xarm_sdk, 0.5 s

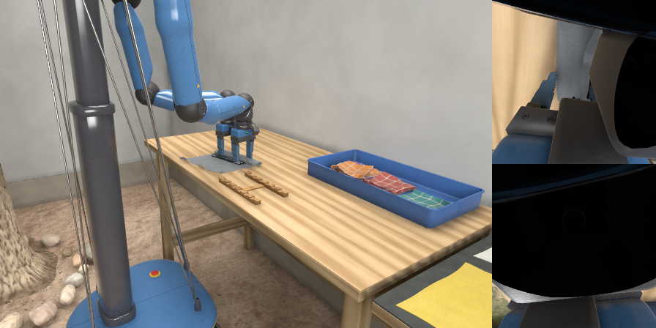R 426 -46 26, 0 2 -100, 98 18 0, 64. L 419 63 25, 0 -1 -100, -98 -17 0, 64. Base. Camera -331 -1233 478, 52 79 -32, 84 -54 1
right.set_servo_cartesian([426.2, -45.5, 25.6, 179.9, -1.1, 100.2])
right.set_gripper_position(582)
left.set_servo_cartesian([419.0, 63.2, 24.7, 179.9, -0.5, -80.0])
left.set_gripper_position(580)
base.move(0.0, 0.0, 0.0)

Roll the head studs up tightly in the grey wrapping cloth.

right.set_servo_cartesian([424.6, -45.8, 25.3, 179.9, -1.1, 100.2])
left.set_servo_cartesian([416.9, 62.9, 24.4, 180.0, -0.6, -79.9])
